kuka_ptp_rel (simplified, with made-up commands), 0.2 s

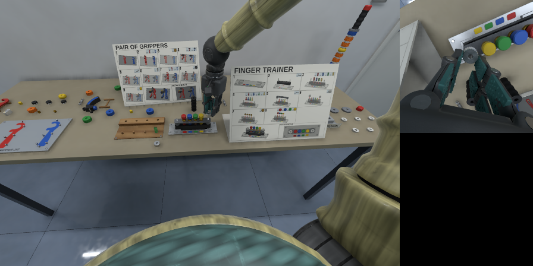R joints 156 22 14 119 -36 -46 84, 627 -231 103, 1 1 -100, 79 61 1, 24. Torso joints 422. Base. Head -17 46. Camera 127 -24 512, 67 -20 -72, -29 -96 0

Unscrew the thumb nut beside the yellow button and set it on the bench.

PTP_REL {A1 2.09, A2 -2.09, A3 -1.90, A4 2.00, A5 3.44, A6 1.58, A7 6.59}
GRIP(20.7)
